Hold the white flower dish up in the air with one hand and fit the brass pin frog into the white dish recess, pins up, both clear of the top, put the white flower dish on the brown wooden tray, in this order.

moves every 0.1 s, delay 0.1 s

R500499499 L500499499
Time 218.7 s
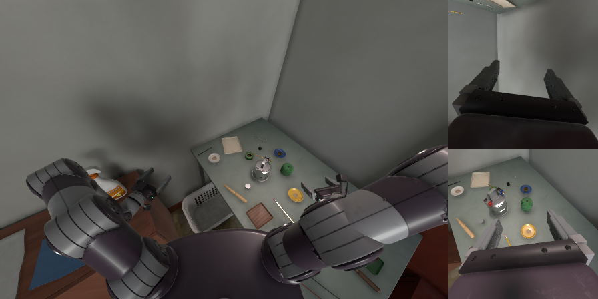C549 R599647333501555583598481511094e579549277 L421658351539510591409494540094e397584299

B502498506
B508493521
B515488539
B520484551
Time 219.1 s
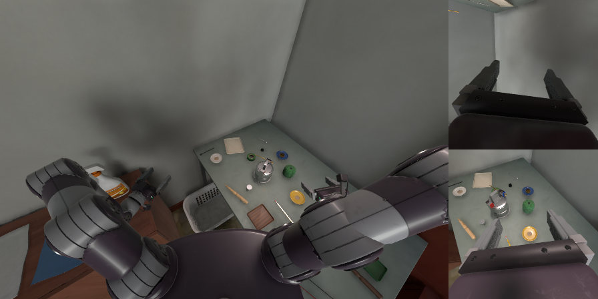C549 R599646333501555583597481511094e580549279 L421657352539510591409494540094e398584300

R502502504 B522483554
B519485548
B513490533
hold
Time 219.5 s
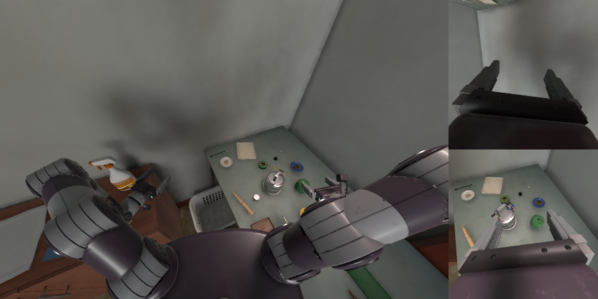C549 R598647333501556583598481511094e578549276 L421658351539510591409494540094e396584297

hold
hold
hold
hold
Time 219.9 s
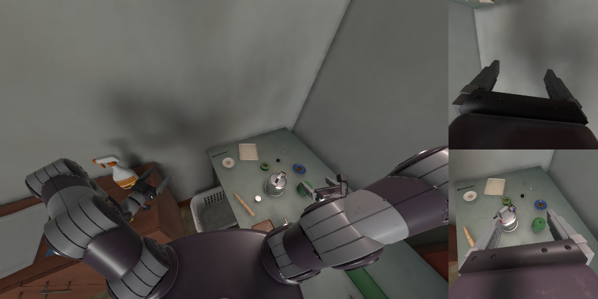C549 R599647333501555583598481511094e579549278 L421658352539510591409494540094e397584299

hold
hold
hold
R501502502500496497500 L505502501498498498500
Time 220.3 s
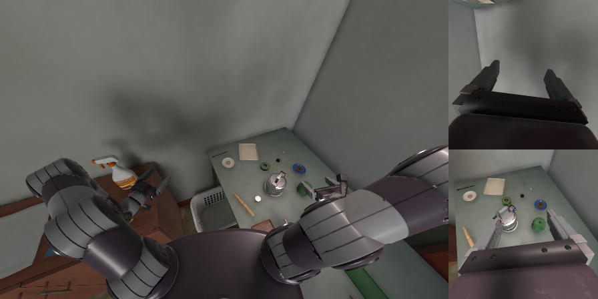C549 R599647333501556583598481511094e579549277 L421658351539510591409494540094e397584298

R503506507499492493500 L511505506495496496500
R506511513498487489500 L519507510492495494500
R508513517497484486500 L524510513490493493500
R510516519497481483500 L528512515488491492500
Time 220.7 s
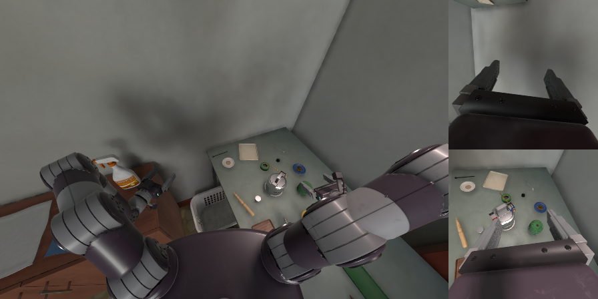C549 R601651338495558581590468529094e583553282 L428661355534516593406506533094e404583306

R510517521497478481500 L530514516487490491500
R511518521497477480500 L531515516486490490500
R511519521496477480493 L532515516485490489488
R511519521496477480500 L532514516486490490500
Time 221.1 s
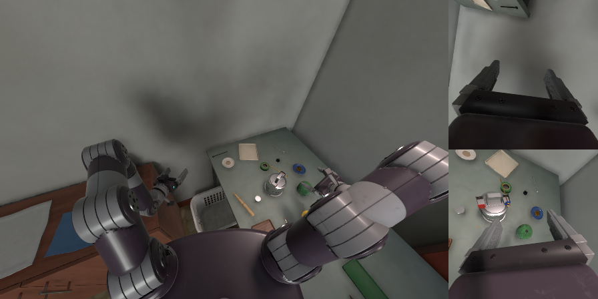C549 R605659348486565575563448557087e588559290 L441667363524531592405525516093e424582317

R511518521497477480494 L532515516486489490480
R511518521497477479500 L532515516486489490500
R512519521497477479493 L532515515486489489490
R512519521497477479500 L532515515485489489500
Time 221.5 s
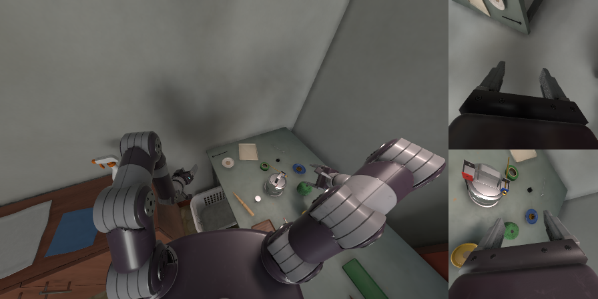C549 R610668357483573566523438575074e591567298 L455674370516546587409541495063e445579322

R512518520497477480494 L532515515485490490490
R511519520496477480500 L531516515486490490500
R512519521496477479494 L531516515486490489490
R512519521497478479500 L532516515485490489500
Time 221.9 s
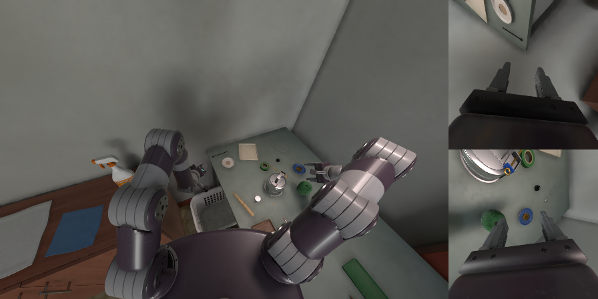C549 R615676367484582556478442579062e592574307 L469681378511561578419551472043e460578322

R513519521497477479494 L532516515485489489490
R513520521497477479500 L532516514485489489500
R513520521497477479494 L532516514486490489490
R512520521497477479500 L531517515486490489500
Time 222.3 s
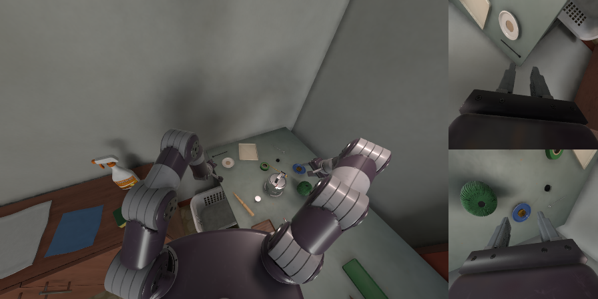C549 R620685376492588547438459567050e592584315 L483689384511575565434554448023e469581323

R512520521497477479497 L530518515485490489495
R512521520497478480500 L529519514485490489500
R512522519497478481500 L527520514486490489500
R509520516498482484500 L520520513489492490500
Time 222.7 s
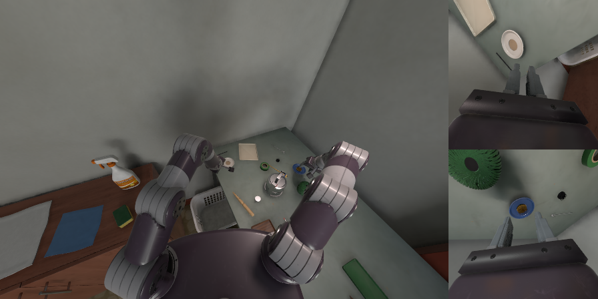C549 R625695385503591542411484542047e591595322 L496698391515586549453550427018e474590326

R506517512498486486500 L512518510492494492500
R503513508499489490500 L506513506494496495500
R502509504500493493500 L503508503496498496500
R501505501500497496500 L501504501
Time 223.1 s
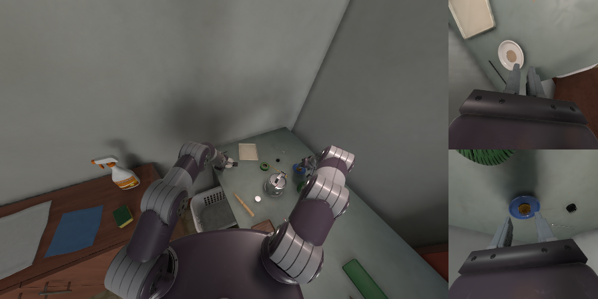C549 R627702389510591541404498527047e590602325 L500704394519589541462545419018e474599328

R500501500500499498500 L500501500
hold
hold
hold
L498499499
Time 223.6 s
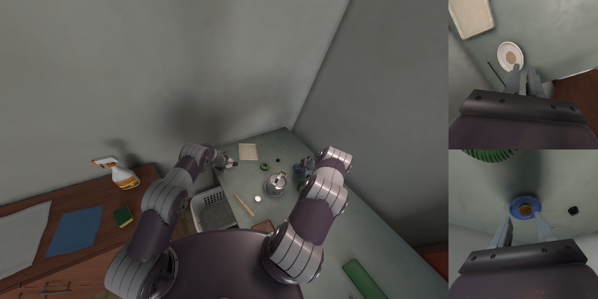C549 R628702390511591541403500526047e590603325 L500705394519589541462545419018e474600328

R499498498
R498497497
hold
hold
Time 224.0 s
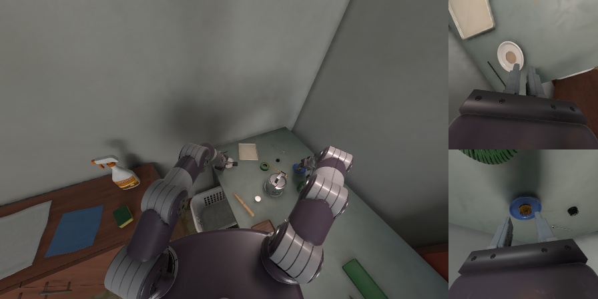C549 R627702389511591541403500526047e590602325 L500705395519589541462545419018e474600328

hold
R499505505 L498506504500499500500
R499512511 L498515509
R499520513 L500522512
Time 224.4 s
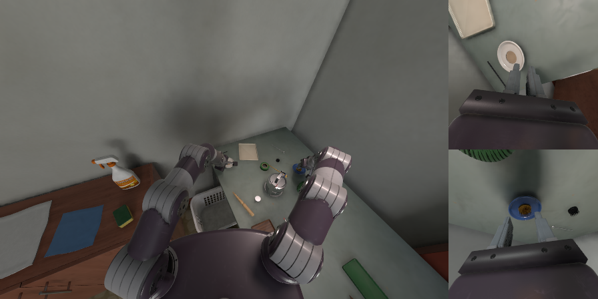C549 R627705392511591541403500526047e590607327 L500708397519589541463545419018e474604330

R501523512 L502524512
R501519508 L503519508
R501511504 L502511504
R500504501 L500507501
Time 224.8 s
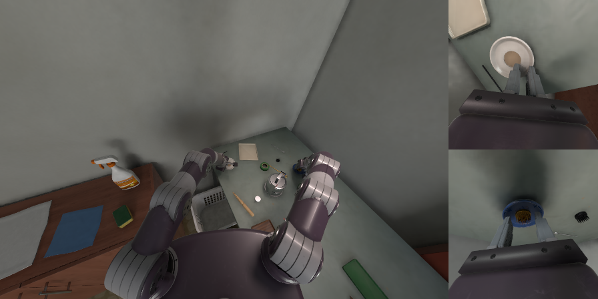C549 R628713396510591540403500526047e589618328 L501715401519589541463545419017e474614330

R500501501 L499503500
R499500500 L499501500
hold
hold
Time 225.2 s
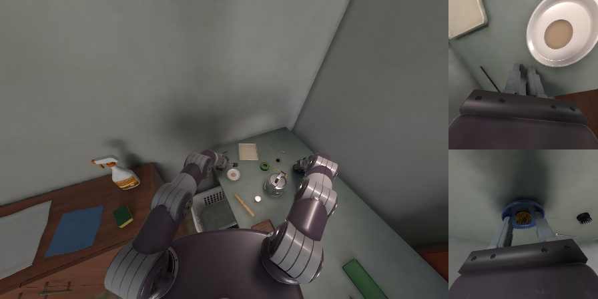C549 R628714397511591541403500526047e589619328 L501717401519589541463545419018e474616330

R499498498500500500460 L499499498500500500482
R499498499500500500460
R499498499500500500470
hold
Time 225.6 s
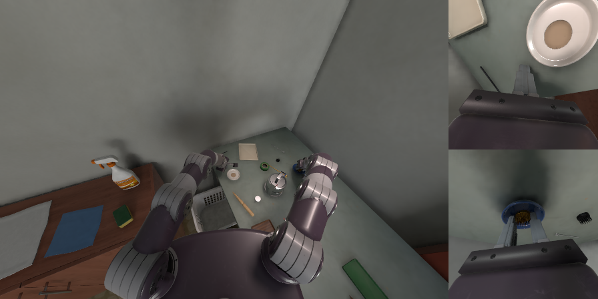C549 R628714397511591541403500526030e589619328 L501717401519589541463545419000e474616330

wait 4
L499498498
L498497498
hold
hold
